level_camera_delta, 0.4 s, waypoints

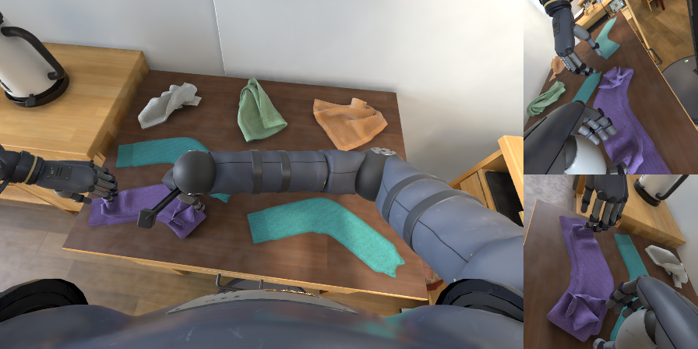R -171 567 232, 11 99 -9, -75 14 65, 45, tips 15 17 124, 21 76 125, 4 77 125, -13 77 121, -28 79 110. L -403 585 243, 1 100 0, -99 1 -11, 40, tips 15 -20 124, 21 -74 125, 4 -75 125, -13 -75 121, -28 -77 109. Base. Head 0 62. Camera 1456, 0 88 47, 100 0 0

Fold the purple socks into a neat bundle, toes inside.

R650492492508500509501t500500500m500499500r500500500l500500500 L555479500500532501499t500499500i500500500m500500500r500500500l500500500
